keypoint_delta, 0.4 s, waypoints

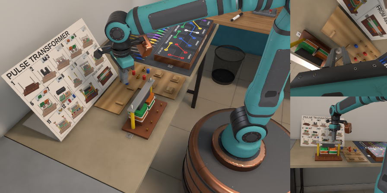R -88 613 719, 0 100 0, -49 -1 87, 20. Camera 726, 0 70 71, 100 0 0

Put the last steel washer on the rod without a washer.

R530447374497499522503499474
